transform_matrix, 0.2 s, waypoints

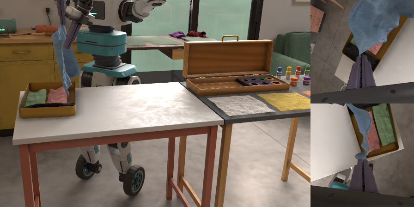R 395 37 373, 1 8 -100, 25 -97 -7, 2. L 530 170 297, 25 -35 -90, -93 18 -33, 2. Base. Camera 1747 1252 618, -83 -43 -35, -47 88 3
right matrix: 0.968 0.250 0.006 0.395 0.249 -0.965 0.077 0.037 0.025 -0.073 -0.997 0.373; gripper: 0.002
left matrix: -0.275 -0.928 0.252 0.530 -0.921 0.179 -0.345 0.170 0.275 -0.327 -0.904 0.297; gripper: 0.002
base: 0.000 0.000 0.000

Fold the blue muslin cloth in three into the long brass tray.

right matrix: 0.946 0.325 0.007 0.392 0.324 -0.945 0.052 0.030 0.024 -0.047 -0.999 0.371; gripper: 0.000
left matrix: -0.369 -0.905 0.212 0.533 -0.903 0.295 -0.313 0.166 0.221 -0.307 -0.926 0.309; gripper: 0.003
